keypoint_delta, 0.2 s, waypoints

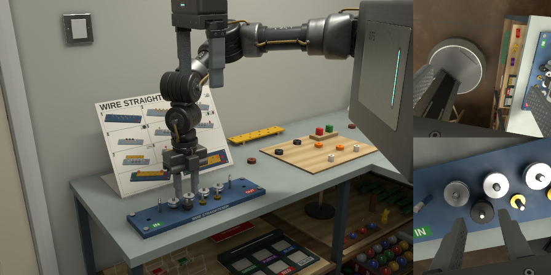R -66 484 934, 0 100 0, 83 0 56, 38. L -14 112 630, 0 100 1, -43 0 90, 110. Base. Camera 554, -1 33 94, 100 3 0

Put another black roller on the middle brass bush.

R517478521494500496508500505 L500500500 B500500500
